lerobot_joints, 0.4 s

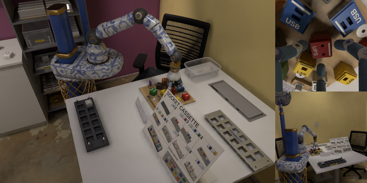R joints -7 59 -26 81 30 47 20, 602 -90 53, 0 -1 -100, 66 -75 1, 54, tips 0 -35 147, 31 17 147, -30 17 146. Torso joints 524. Base. Camera 578 -1227 962, -15 75 -64, 98 18 -2
{"j1.pos": -7.0, "j2.pos": 59.0, "j3.pos": -26.0, "j4.pos": 80.6, "j5.pos": 30.0, "j6.pos": 47.1, "j7.pos": 20.4, "grip.pos": 38, "thumb_x.pos": 0.0, "thumb_y.pos": -35.3, "thumb_z.pos": 146.9, "index_x.pos": 30.9, "index_y.pos": 17.3, "index_z.pos": 146.9, "middle_x.pos": -30.5, "middle_y.pos": 17.2, "middle_z.pos": 146.4, "t1.pos": 524.3, "forward.pos": 0.0, "left.pos": 0.0, "turn_left.pos": 0.0}

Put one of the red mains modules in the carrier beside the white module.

{"j1.pos": -6.7, "j2.pos": 60.3, "j3.pos": -25.4, "j4.pos": 80.2, "j5.pos": 30.4, "j6.pos": 46.0, "j7.pos": 20.2, "grip.pos": 38, "thumb_x.pos": 0.0, "thumb_y.pos": -35.2, "thumb_z.pos": 146.9, "index_x.pos": 30.2, "index_y.pos": 16.8, "index_z.pos": 146.8, "middle_x.pos": -29.8, "middle_y.pos": 16.4, "middle_z.pos": 146.3, "t1.pos": 524.3, "forward.pos": 0.1, "left.pos": 0.0, "turn_left.pos": 0.0}
